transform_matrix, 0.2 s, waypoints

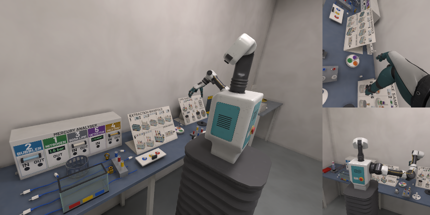R 450 -522 362, 13 -11 -98, 64 77 0, 96, tips 15 -12 123, 23 106 124, 6 106 125, -10 40 67, -21 39 60. Base. Camera -182 696 685, 61 -72 -33, -74 -67 7
matrix: -0.754 0.644 0.133 0.450 0.634 0.765 -0.111 -0.522 -0.173 0.000 -0.985 0.362; gripper: 0.096; thumb: 0.015 -0.012 0.123; index: 0.023 0.106 0.124; middle: 0.006 0.106 0.125; ring: -0.010 0.040 0.067; little: -0.021 0.039 0.060
base: 0.000 0.000 0.000

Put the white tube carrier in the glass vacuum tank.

matrix: -0.752 0.646 0.132 0.450 0.636 0.764 -0.109 -0.521 -0.172 0.002 -0.985 0.362; ring: -0.010 0.040 0.066
base: 0.000 -0.027 0.124
